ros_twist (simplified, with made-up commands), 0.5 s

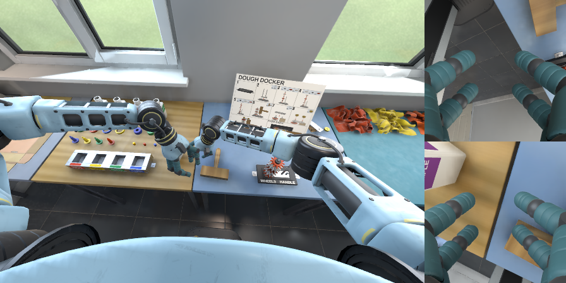R 476 95 89, 5 36 -93, 25 -91 -33, 35, tips 18 -26 131, 19 25 131, -19 25 131, -19 -26 131. L 345 102 221, -21 -37 -91, 87 -50 1, 35, tips 18 25 132, 19 -26 131, -19 -26 131, -19 26 131. Base. Camera 126 6 705, 56 4 -83, 6 -100 0

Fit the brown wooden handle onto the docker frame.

right_twist: {linear: {x: 0.059, y: -0.177, z: -0.036}, angular: {x: -0.69, y: 0.04, z: -0.42}}
right_gripper: {position: 0.035}
right_thumb: {thumb_x: 0.000, thumb_y: 0.000, thumb_z: 0.000}
right_index: {index_x: 0.000, index_y: 0.000, index_z: 0.000}
right_middle: {middle_x: 0.000, middle_y: 0.000, middle_z: 0.000}
right_ring: {ring_x: 0.000, ring_y: 0.000, ring_z: 0.000}
left_twist: {linear: {x: 0.000, y: 0.001, z: 0.000}, angular: {x: 0.00, y: 0.00, z: 0.00}}
left_gripper: {position: 0.035}
left_thumb: {thumb_x: 0.000, thumb_y: 0.000, thumb_z: 0.000}
left_index: {index_x: 0.000, index_y: 0.000, index_z: 0.000}
left_middle: {middle_x: 0.000, middle_y: 0.000, middle_z: 0.000}
left_ring: {ring_x: 0.000, ring_y: 0.000, ring_z: 0.000}
cmd_vel: {linear: {x: 0.000, y: 0.000}, angular: {z: 0.000}}
